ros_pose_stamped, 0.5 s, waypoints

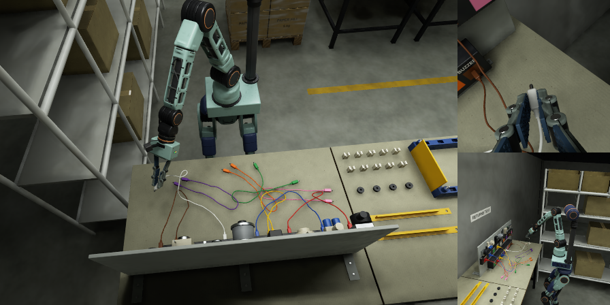R 496 -314 188, 55 -33 -77, -51 -86 0, 13. Base. Camera 993 -42 1164, -53 2 -85, 9 100 -3
pose: {position: {x: 0.4956, y: -0.3140, z: 0.1880}, orientation: {x: 0.907, y: -0.248, z: 0.329, w: 0.093}}
gripper: {position: 0.0127}
base: {forward: 0.0000, left: 0.0000, turn_left: 0.000}

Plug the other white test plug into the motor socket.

pose: {position: {x: 0.5323, y: -0.2194, z: 0.2147}, orientation: {x: 0.931, y: -0.128, z: 0.339, w: 0.044}}
gripper: {position: 0.0000}
base: {forward: 0.0000, left: 0.0001, turn_left: 0.000}
